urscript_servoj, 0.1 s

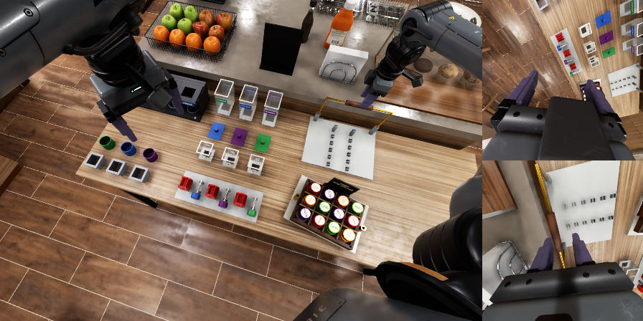R joints 78 84 -93 65 -76 5 36, 353 -705 971, 0 1 -100, -58 81 1, 38. L joints 127 -6 -114 70 -78 44 163, 508 -50 1244, 0 0 -100, 0 -100 0, 94. Torso joints 736. Base. Camera 207 -36 1606, 32 -24 -91, -60 -80 0
servoj([1.3603, 1.4627, -1.6208, 1.1356, -1.3270, 0.0946, 0.6350]) # right
rq_move(152) # right
servoj([2.2177, -0.1106, -1.9854, 1.2182, -1.3584, 0.7669, 2.8441]) # left
rq_move(0) # left
set_torso([0.736])
set_base([0.000, 0.000, 0.0000])

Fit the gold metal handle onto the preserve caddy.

servoj([1.3373, 1.4070, -1.6307, 1.0252, -1.2983, 0.1168, 0.5785]) # right
set_base([0.000, 0.000, -0.0002])
